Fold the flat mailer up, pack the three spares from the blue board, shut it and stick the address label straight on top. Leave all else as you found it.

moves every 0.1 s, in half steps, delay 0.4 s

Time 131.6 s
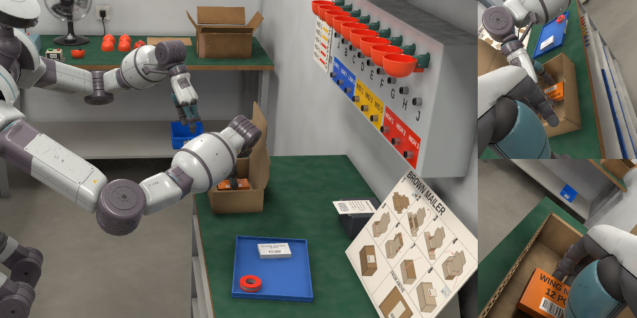C524 R507732705504600502484498599052t521518653i530591654m506591654e437698601 L469697748515599508451500587027t521475653i522409655m508446593e376696831

hold
hold
Rt501512499i500492499m500496499
Rt500504500i500497500m500499500
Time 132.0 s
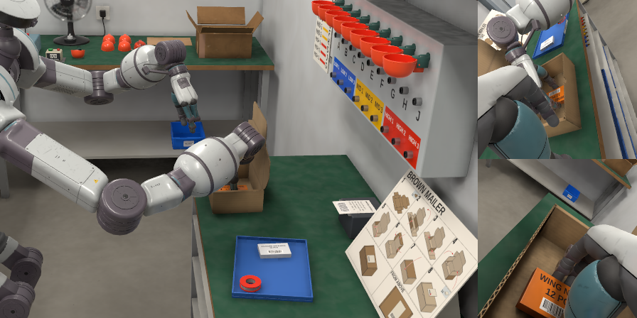C524 R507735705500600501484499599052t521518653i530591654m506591654e438698602 L469696748515599508451500587027t521475653i522409655m508446593e376696831

Rt500499500i500501500m500501500
hold
Rt500499500i500501500m500501500
Rt500499500i500501500
Rt500496500i500503500m500503500
Rt500492500i500510500m500509500
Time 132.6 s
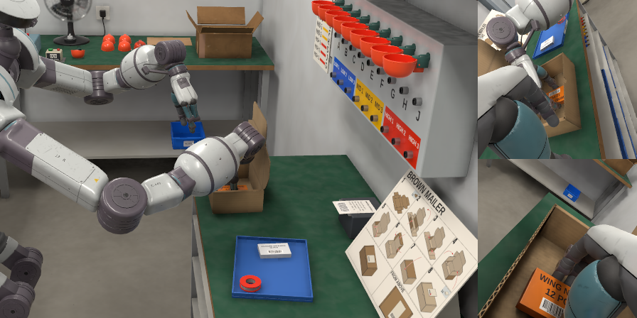C524 R507735705500600501484499599054t521518653i530591655m506592655e438698602 L469696748515599508451500587027t521475653i522409655m508446593e376696831

Rt500487500i500515499m500514499
Rt501484500i499517499m500516499
Rt501484500i500510500
Rt501487500i500501501m500502501
Ri500496501m500497501
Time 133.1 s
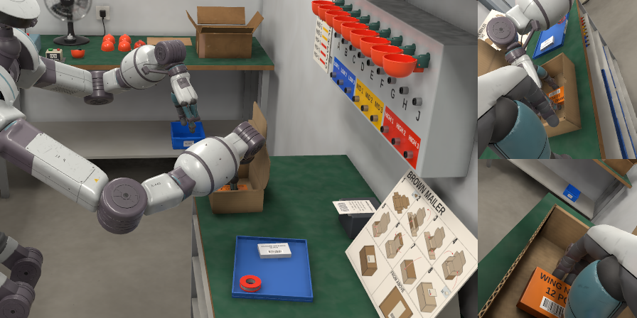C524 R507735706500600501484499599062t521516653i530598655m506599655e438698602 L469696748515599508451500587027t521475653i522409655m508446593e376696831

Rt500504500
hold
Rm500496500
R500502500t500508501
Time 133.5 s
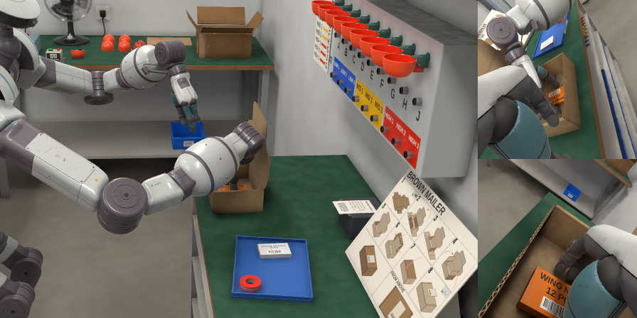C524 R507735706500600501484499599091t522500653i530610655m506611654e438698602 L469696748515599508451500587027t521475653i522409655m508446593e376696831

R497472499502500492500i500498500m500498500
R497438499503500483500t500512501i500494500m500498500
R496414498504500478500t500514500i500491500m500496500
R494410499504500478500m500495500
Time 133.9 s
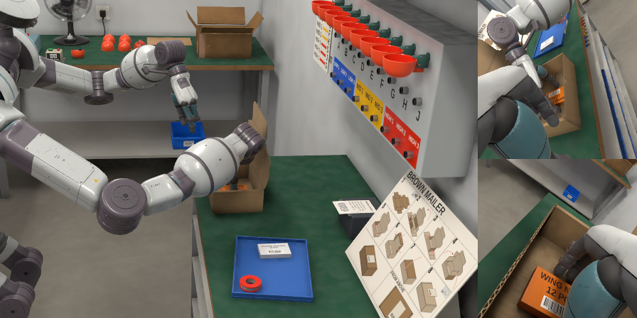C524 R507735705500600501484499599087t522502653i530608655m506610654e438698602 L469696748515599508451500587027t521475653i522409655m508446593e376696831

R493414500503500479500t500495500i500505500m500501500
R496422498503500479500
R497450499
R500482500t500497499
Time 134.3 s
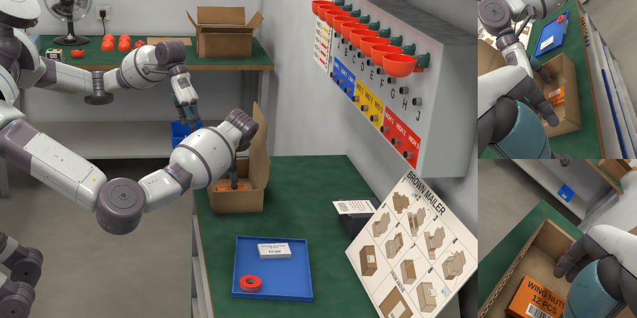C524 R507722705512599503484499599066t522516654i530600655m506606654e438695598 L469696748515599508451500587027t521475653i522409655m508446593e376696831

hold
hold
hold
hold
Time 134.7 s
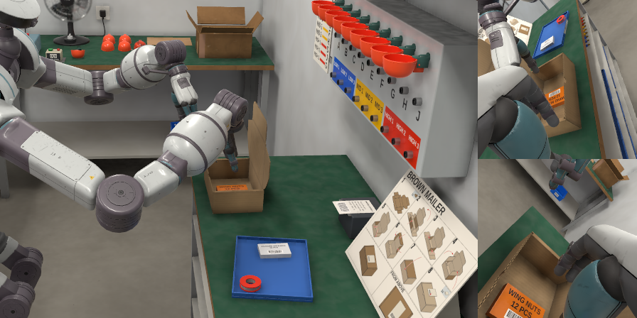C524 R507709705524597505484499599077t522509654i530606655m506607654e438691594 L469696748515599508451500587027t521475653i522409655m508446593e376696831

R510500457501500497500m500499500e488494465
R521500413501502494500e475492435
R528498387503502493500
R526502391504500495500
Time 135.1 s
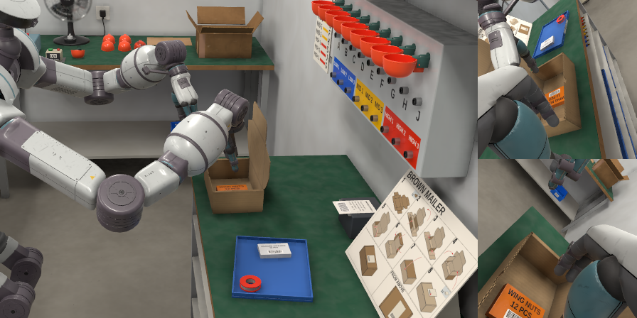C524 R507709705523597505484499599078t522509653i530607655m506607654e438691594 L469697748515599508451500587027t521475653i522409655m508446593e376696831

R528502394502500496500
R527506397501500494500
R530510398501502494500
R532514397501502494500e468492449
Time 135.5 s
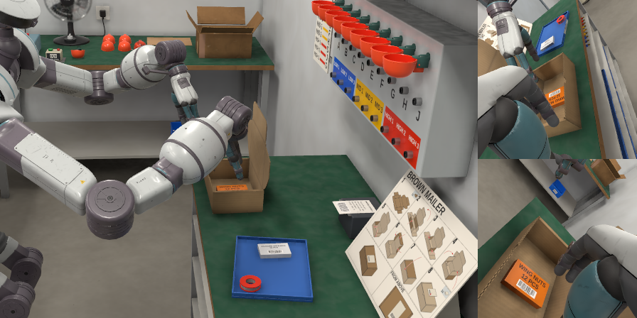C524 R511709688527596506484498599077t522509653i530607655m506607654e434690583 L469696748515599508451500587027t521475653i522409655m508446593e376696831

R532518397498502494500
R533520398498502494500
R536526403499502496500
R539528404499502496500
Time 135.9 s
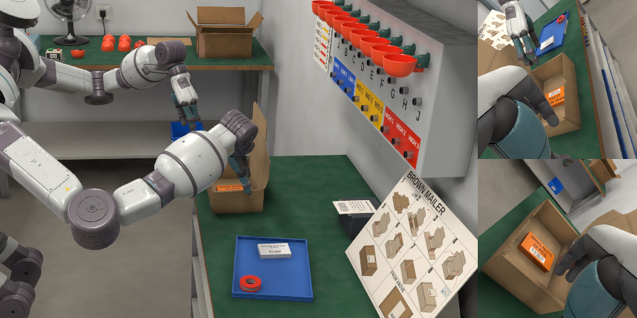C524 R518710667531595508485497599077t522509653i530607655m506607654e427690571 L469697749515599508451500587027t521475653i522409655m508446593e375696831

R541530403498502494500
R540528405500502493500e485494478
R536528418498502494500
R531524428498502494500
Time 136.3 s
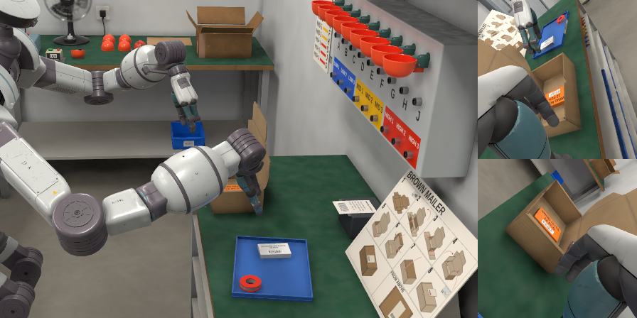C524 R526715643535593507486497599077t522509653i530607655m506607654e421689562 L469697748515599508451500587027t521475653i522409655m508446593e375696831

R524518446
R518514459
R512508478
R504502492499502498500
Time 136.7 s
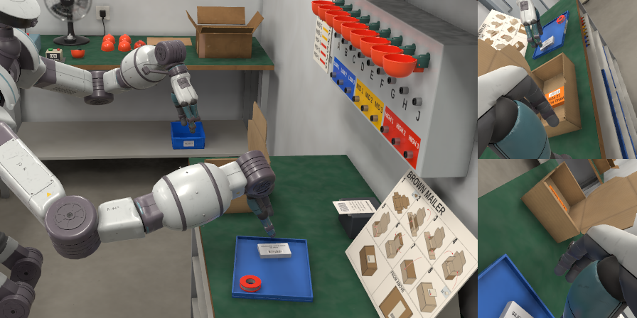C524 R533720627538592507487498599077t522509653i530607655m506607654e419689559 L469697748515599508451500587027t521475653i522409655m508446593e376696831

hold
hold
R501516497498500516500t500503501i500499500m500498500
R504532495497500531500t500502501i500501500m499500500
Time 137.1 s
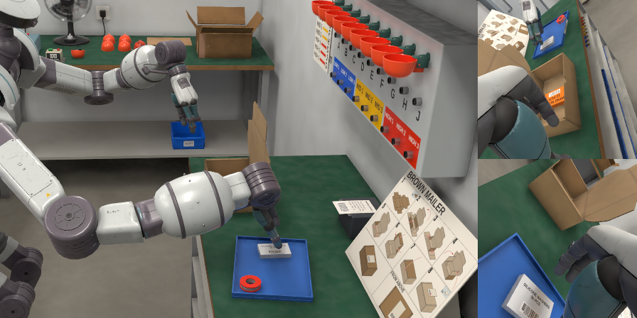C524 R537723619540592507487498599077t522509653i530607655m506607654e418689559 L469697748515599508451500587027t521475653i522409655m508446593e376696831

R509540496495500539500t500506500i500498500m500499500
R509536499494500538500t499500500i500500499m500499500
R506530501495500532500t500499500m500499500
R504522499496500527500t500504500i500497500m500496500
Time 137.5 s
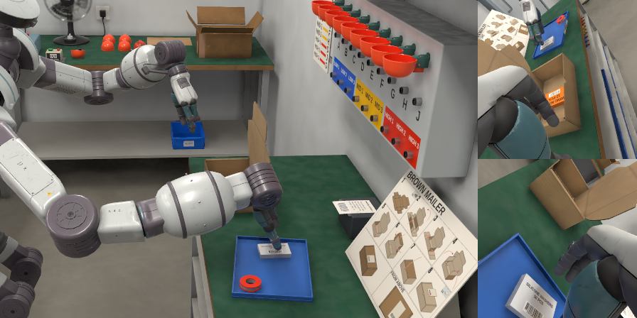C524 R537726619530595506488498599075t522511654i530606655m506606654e422688563 L469696748515599508451500587027t521475653i522409655m508446593e376696831

R504518499496500519500t500500499i500498501m500499500
R504514502496500515500
R502512503496500512500t500498500
R501512502497500509500t500498501
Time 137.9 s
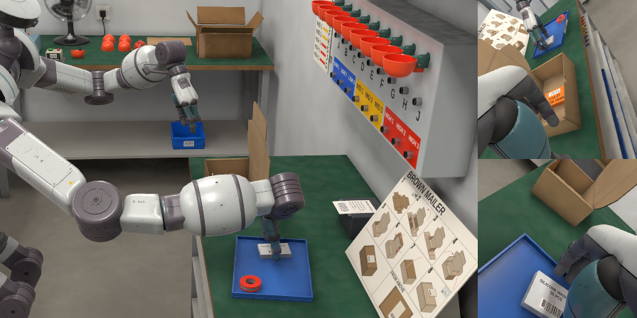C524 R537732618509600503488498599073t521512654i530606654m506605655e430685572 L469697748515599508451500587027t521475653i522409655m508446593e376696831

R502512499499500506500t500499501
hold
Rt501498500
hold
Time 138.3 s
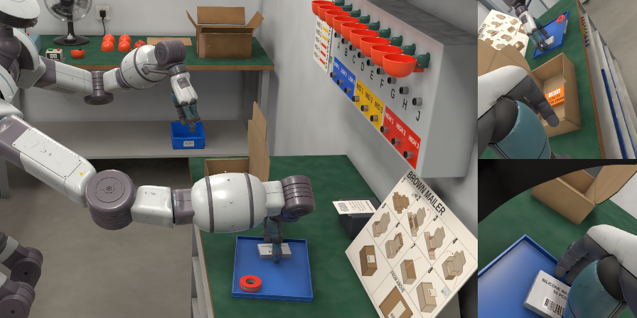C524 R537734618498600501488499599071t521513653i530604655m506604655e437681582 L469696749515599508451500587027t521475653i522409655m508446593e376696831

Rt501500500m500498500
R499506498502500496500t500504500i500496499m500495500
R498502497503500493500
R498500497t500505500i500496500m500495500
Rt500504500i500495500m500495500
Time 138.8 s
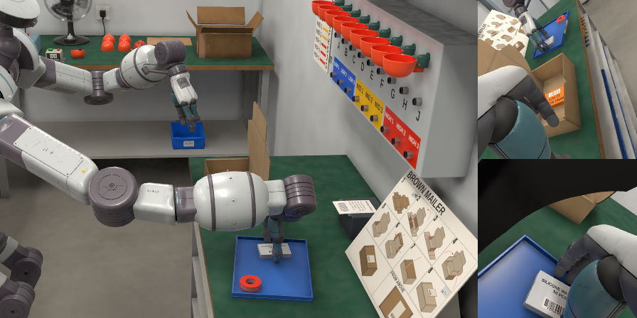C524 R537734618497600500488500599071t521513653i530604655m506604654e438681583 L469696748515599508451500587027t521475653i522409655m508446593e376696831

Rt501504500i500495500m500495500
Rt501504500i500495500m500495500
Rt500505500i500495500m500495500
Ri500495500m500495500
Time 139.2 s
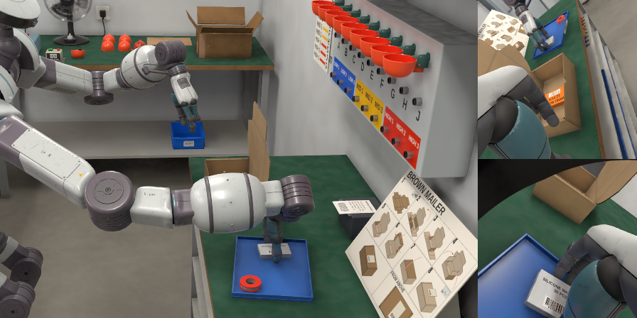C524 R537734618500600501488499599062t521516653i530599655m506597654e436682580 L469696748515599508451500587027t521475653i522409655m508446593e376696831

Rt500505500i500495500m500495500
Rt500501500i500495500m500501500
Rt501504500i500499500m500499500
Rt501510499i500497499m500498499
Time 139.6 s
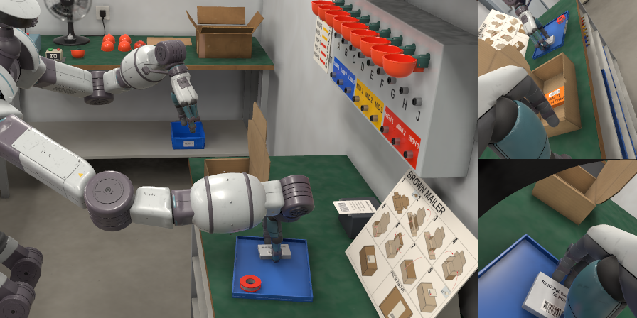C524 R537734618500600501488499599054t521518653i530592654m506591654e436682580 L469697748515599508451500587027t521475653i522409655m508446593e376696831

Rt501516498i500493499m500495499
Rt501516498
Rt501516498i500491499m500494499
R500496500501500494500t501516498i500490498
R498488501502500484500e476506461
R496474498504502473500
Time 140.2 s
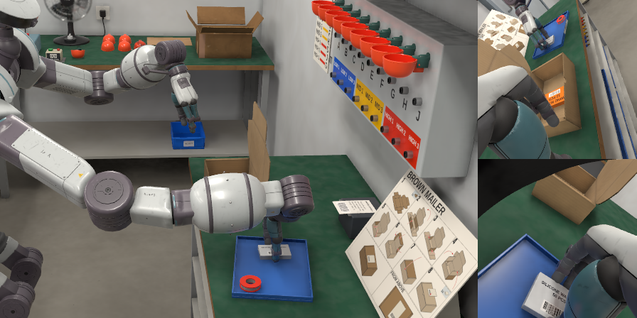C524 R537734618500600501488499599050t521520653i530590655m506590654e436682580 L469697748515599508451500587027t521475653i522409655m508446593e376696831

R491466497505502468500
R491462497507500464500
R491464501507500464500
R486464512504500471500
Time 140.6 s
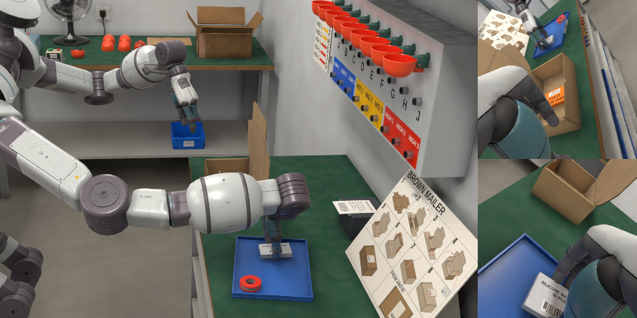C524 R537732618507600501488500599050t521520653i530590655m506590655e434683577 L469697749515599508451500587027t521475653i522409655m508446593e376696831

R477464527504500478500
R465464552
R455464573502498499500
R452464586499498506500e504494502
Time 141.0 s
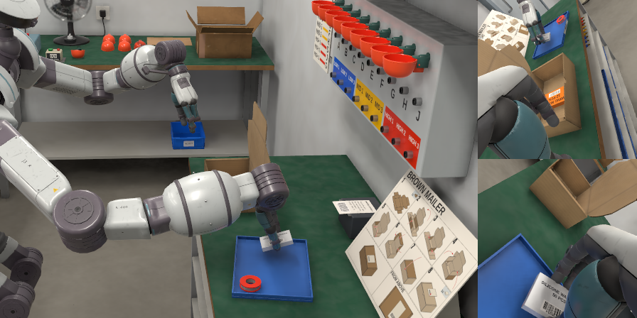C524 R536724619534594505488499599050t521520653i530590655m506590655e420687560 L469697748515599508451500587027t521475653i522409655m508446593e375696831

R453466587500498507500e509492506
R454466586500498507500e515494512
R454468589500498507500e517500518
R458466591500498507500e522498526
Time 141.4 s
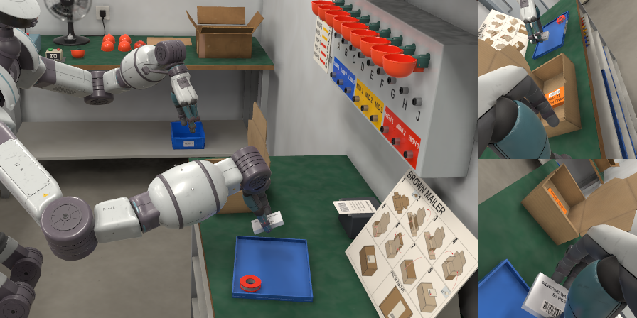C524 R527716633537593505488499599050t521520653i530590655m506590655e417688557 L469697748515599508451500587027t521475653i522409655m508446593e375696831

R462468593500498507500e527498533
R467474594500498507500e531500539
R472478598502498506500e536502546
R478486599502498506500e537502552
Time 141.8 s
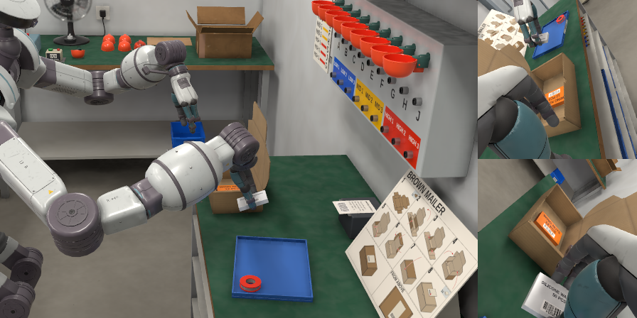C524 R519710649534594505487499599050t521520653i530590655m506590655e420687559 L469697748515599508451500587027t521475653i522409655m508446593e376696831

R480492603501498504500
R484496602501498504500
R486504604501498504500
R488508597501498504500
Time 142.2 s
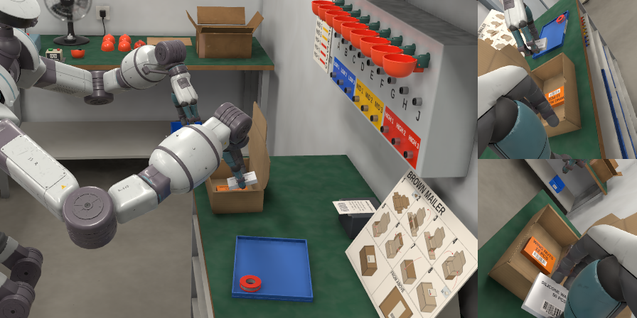C524 R511704672528596505486499599050t521520653i530590655m506590655e428687570 L469697748515599508451500587027t521475653i522409655m508446593e376696831

R490510589499498503500
R494508574499498503500
R496506555
R497504531
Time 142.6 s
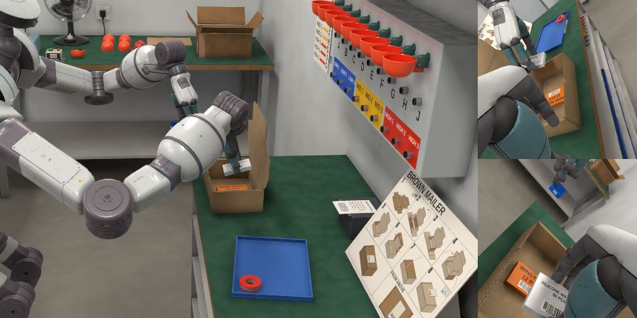C524 R508704691525597505485499599050t521520653i530590655m506590655e434688581 L469697748515599508451500587027t521475653i522409655m508446593e376696831

hold
hold
hold
R504546499499500513500e500508507
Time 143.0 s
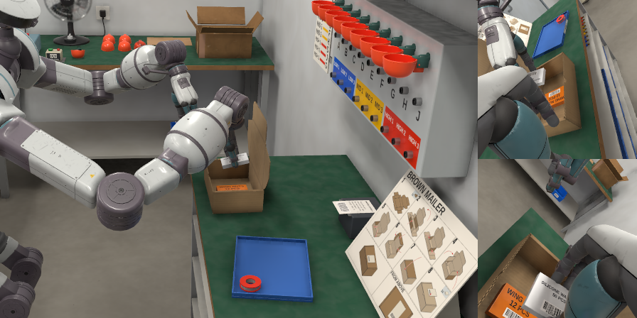C524 R507706705523597505484499599050t521520653i530590655m506590655e439690594 L469697749515599508451500587027t521475653i522409655m508446593e376696831

R506588501497500524500
R506598501495500525500
R506574501496500519500
R503556501498500516500
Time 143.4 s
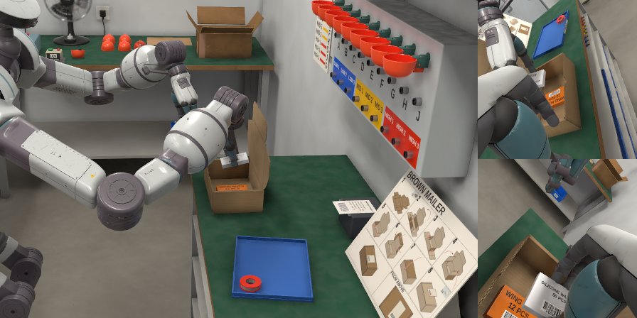C524 R507709705521598505484498599050t521520653i530590655m506590655e439690594 L469696748515599508451500587027t521475653i522409655m508446593e376696831

R502542499499500513500
R500532500498500508500
R501524502497500507500
R502514499
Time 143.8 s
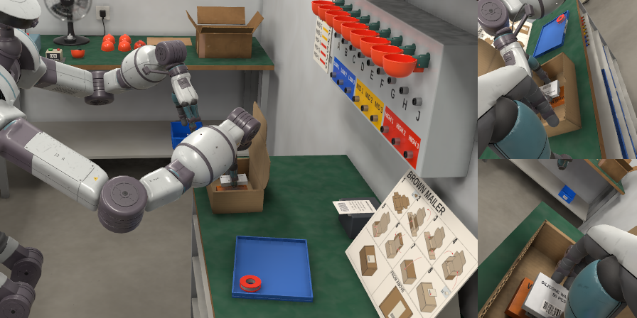C524 R507725705506600502484499599050t521520653i530590655m506590655e439694598 L469697748515599508451500587027t521475653i522409655m508446593e376696831

R502508499
hold
hold
Rt500512499i500493499m500496499
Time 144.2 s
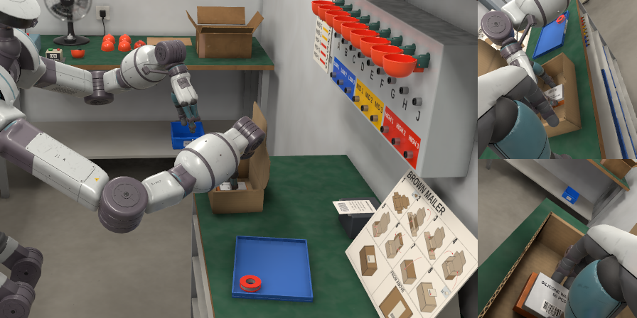C524 R507731705500600502484498599049t521520653i530589654m506589654e439696602 L469696748515599508451500587027t521475653i522409655m508446593e376696831

Rt500504500i500498500m500499500
Rt500499500i500501500m500501500
hold
Ri500501500m500501500
R500504500t500499500m500501500
Rt500497500i500503500m500503500
Rt500494500i500509500m500509500
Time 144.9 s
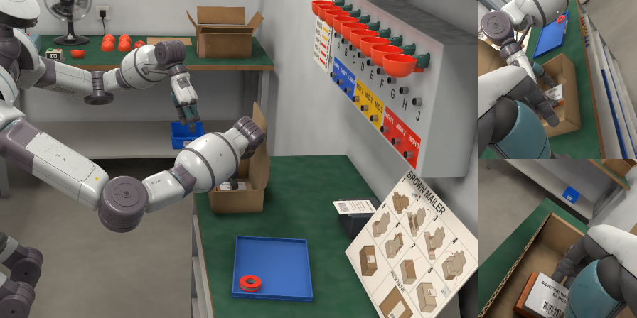C524 R507731705500600501484499599052t521518653i530591655m506591655e439697602 L469697748515599508451500587027t521475653i522409655m508446593e376696831

Rt500492500i500514500m500515500
Rt500493500
Rt500497500m500506500
hold
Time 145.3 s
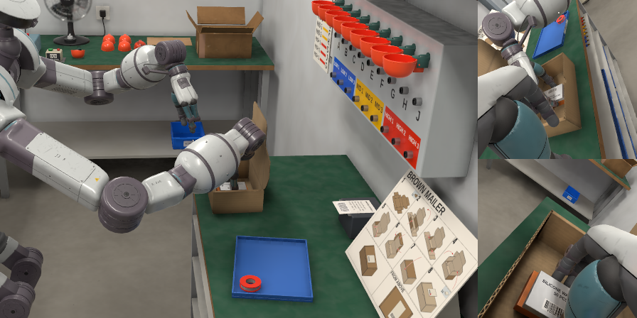C524 R507732705500600501484499599057t521516653i530593655m506593655e438697602 L469697748515599508451500587027t521475653i522409655m508446593e376696831

Rt501501500
hold
hold
hold
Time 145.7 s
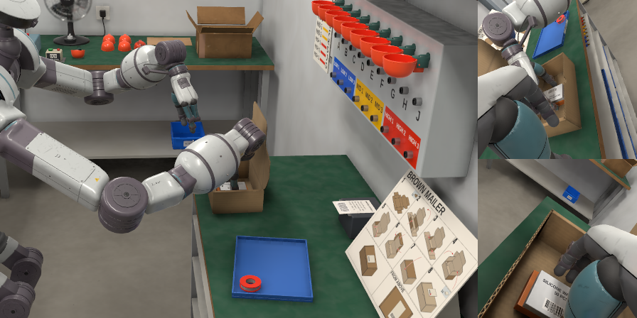C524 R507732705500600501484499599076t522510653i530606655m506606655e439697602 L469697748515599508451500587027t521475653i522409655m508446593e376696831

R500492500
R497456499502500489500
R494414499503500476500e500472461
R493392497506500469500
R492396498504500471500
R494438499503500483500
R500478500501500494500
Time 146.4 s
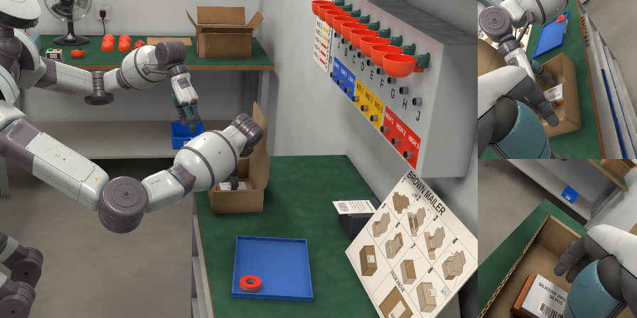C524 R507723705508600502484499599076t522510653i530606655m506606655e439694598 L469697749515599508451500587027t521475653i522409655m508446593e376696831

hold
hold
hold
hold
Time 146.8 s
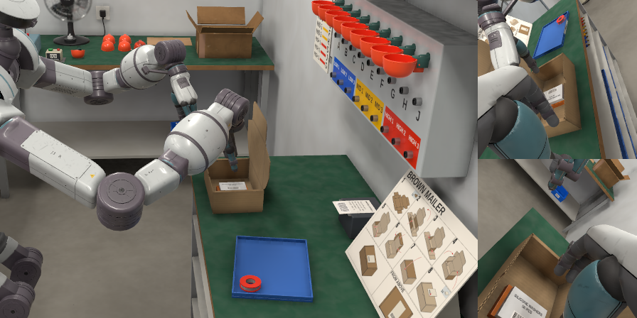C524 R506709705522597505484499599076t522510653i530606655m506606655e439690593 L469696748515599508451500587027t521475653i522409655m508446593e376696831

R504500456501510502500
R511502413502522503500
R515504386503526505500
R512504388504526507500e458496420
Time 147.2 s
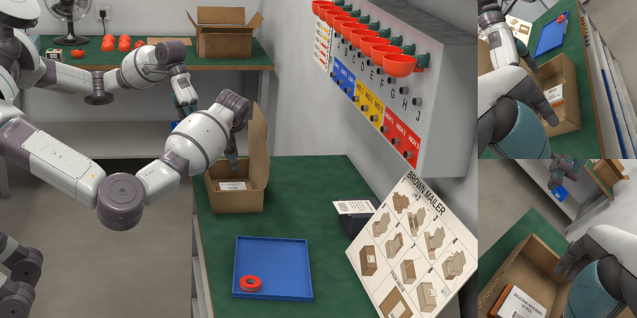C524 R507709705522598505484499599076t522510653i530606655m506606655e439690594 L469697748515599508451500587027t521475653i522409655m508446593e376696831

R513504390502526506500e457492423
R513506395502526506500e456492428
R513508395502526506500e456494431
R514508392502524506500
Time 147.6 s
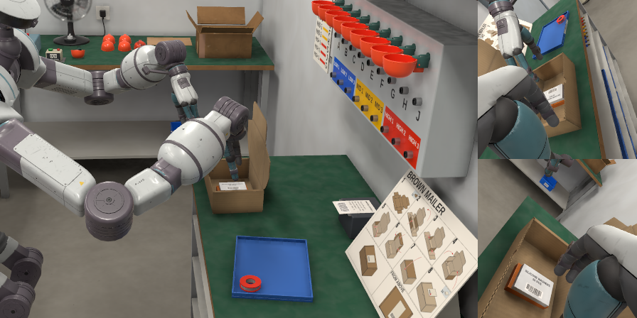C524 R509709688520598503498497600076t522510653i530606655m506606655e434691583 L469697748515599508451500587027t521475653i522409655m508446593e376696831

R513512390502524506500
R514512392502526506500
R512514393502526506500
R512514393501526504500
